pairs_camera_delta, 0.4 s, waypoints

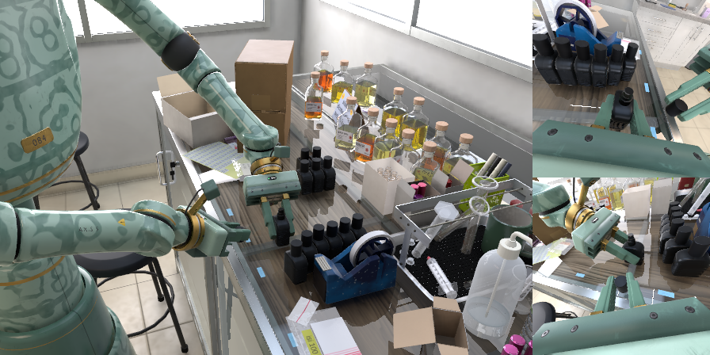R -53 103 885, 61 11 79, 71 36 -60, 19. L 30 105 920, 20 86 -46, -97 12 -20, 27. Camera 590, 0 -86 -51

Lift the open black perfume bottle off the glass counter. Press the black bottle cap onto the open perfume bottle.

R: position x=+31 y=-85 z=-34 rotation rx=+0.0 ry=-7.8 rz=-4.5 grip=-19 | L: position x=-13 y=-41 z=-15 rotation rx=+0.1 ry=+1.6 rz=+1.0 grip=-10
